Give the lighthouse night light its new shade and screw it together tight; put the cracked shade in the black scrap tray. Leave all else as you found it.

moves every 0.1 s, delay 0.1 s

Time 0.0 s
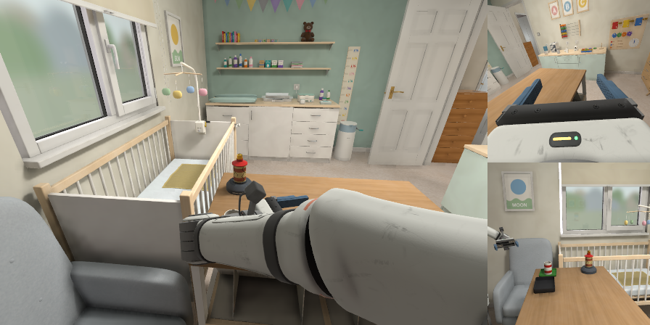C524 R539569341595507532531506405110e540523262 E504524

hold
E500510
E500535
E500565
E500586
E500585
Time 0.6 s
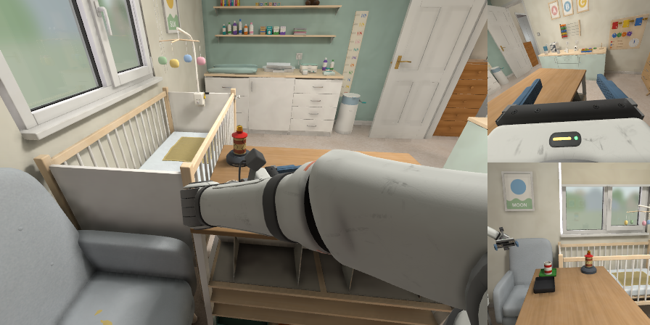C536 R539565343595507532531506405110e540518264 E504537

E500561
hold
hold
hold
hold
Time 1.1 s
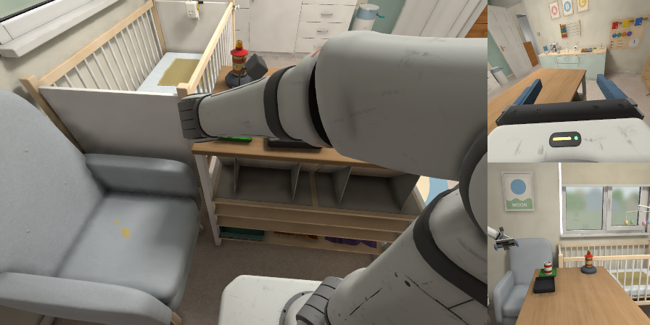C549 R539561345595507531531506405110e540514266 E504549

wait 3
B504500500
B513500500
B524500500
B534500500
B542500500
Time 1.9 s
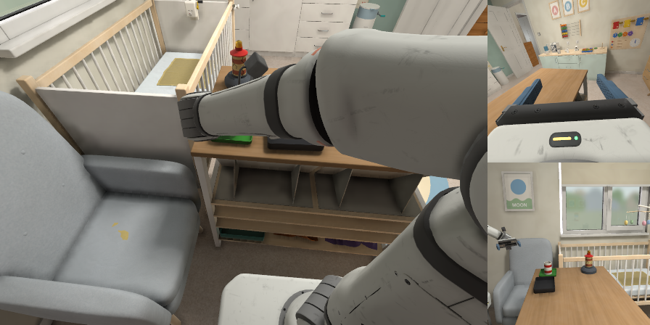C549 R539561345595507531531506405110e540514266 E504549

B548500500
B551500500
B551500500
B549500499
B544500499
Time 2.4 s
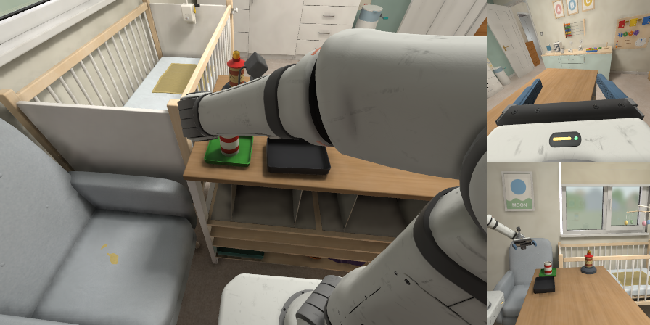C549 R539561345595507531531506405110e541514268 E504549

B536500499
B526500499
B515500499
hold
hold
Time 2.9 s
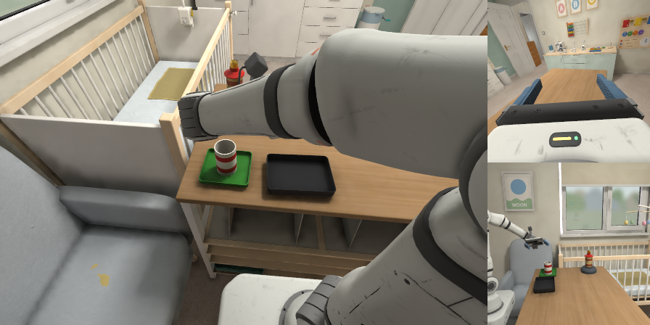C549 R539561345595507531531506405110e540514266 E504549

hold
hold
hold
B500500500
R500498500
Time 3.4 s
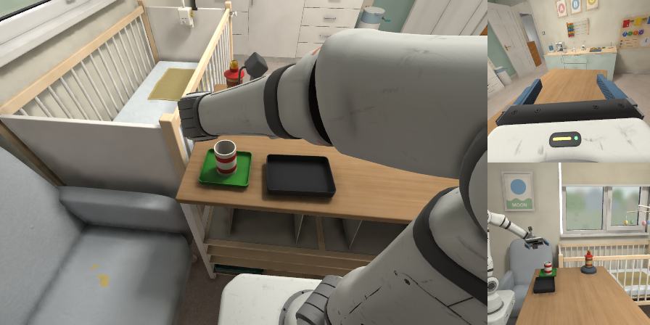C549 R539561345595507531531506405110e540514266 E504549

R500494500e500494500
R500489500e500488500
R500485500e499484501
R500482500e500481500
R500477500e501479499
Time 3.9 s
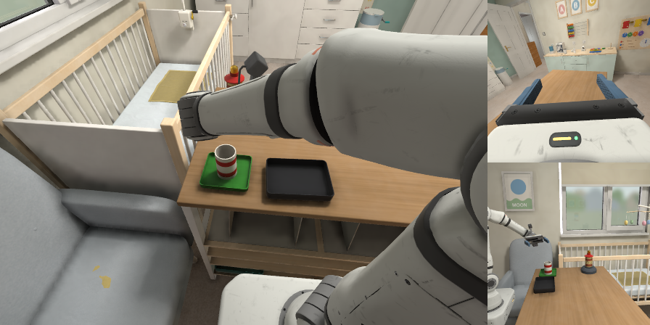C549 R539561345595507531531506405110e540515266 E504549

R500474500e502479498
R500475500e501479498
R500478500e500479500
R500480500e500479500
R500480500e500479500
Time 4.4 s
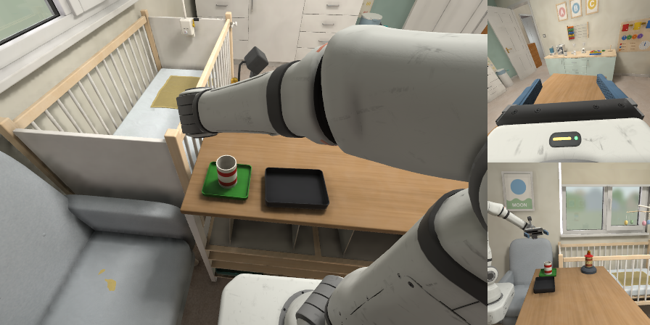C549 R539559345595507531531506405110e541515265 E504549

R500478500e500479500
R500479500e500479500
R500479500e500479500
R500480500e500479500
R500479500e500479500
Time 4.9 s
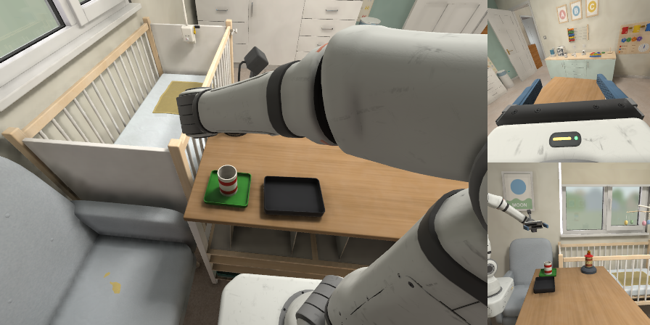C549 R539559345595507531531506405110e541514265 E504549

R500479500e500479500
R500480500e500479500
R500479500e500479500
R500480500e500479500
R500479500e500479500
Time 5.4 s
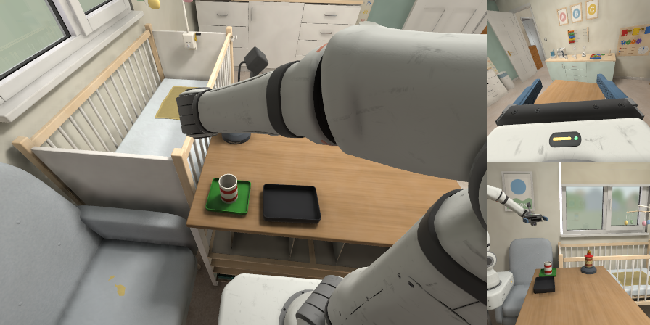C549 R539559345595507531531506405110e541515265 E504549

R500479500e500479500
R500478500e500479500
R500479500e500479500
R500480500e500479500
R500480500e500479500
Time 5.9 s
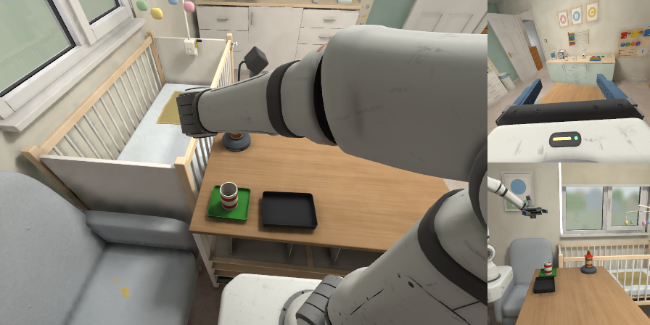C549 R539559345595507531531506405110e541515265 E504549

R500480500e500479500
R500479500e500479500
R500479500e500479500
R500479500e500479500
R500483500e499479501
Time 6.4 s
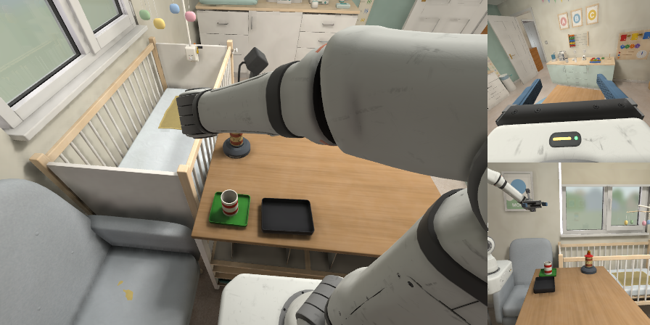C549 R539559345595507531531506405110e541514265 E504549

R500487500e498481502
R500492500e499488502
hold
hold
hold
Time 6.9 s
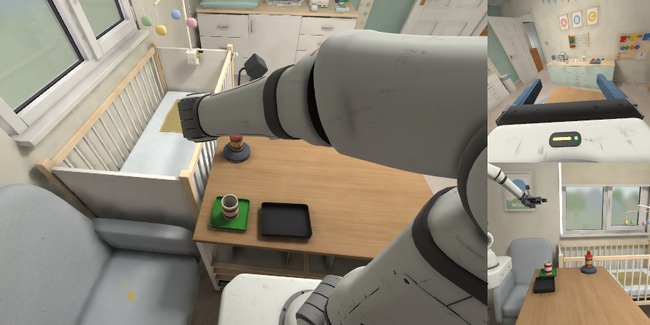C549 R539561345595507531531506405110e540514266 E504549

hold
hold
R498504506504499504460
R495510513508498508460
R490519523513497515460
R487527532518496521460
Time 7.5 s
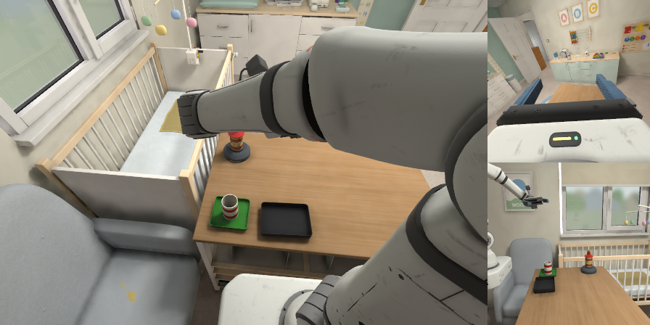C549 R538564349593512534532516407103e539514267 E504549

R484532538522497526460
R482535541522498529460
R481535542521500531465
R481535541519502531500
R480535541517504531500
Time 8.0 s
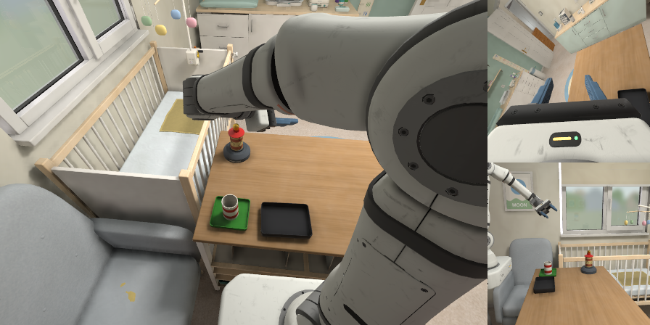C549 R527584371577544547509565424053e532515277 E504549

R480536541514506532500
R480535541512508532500
R480535540510510531500
R480535539508511530500
R480534539506513529500
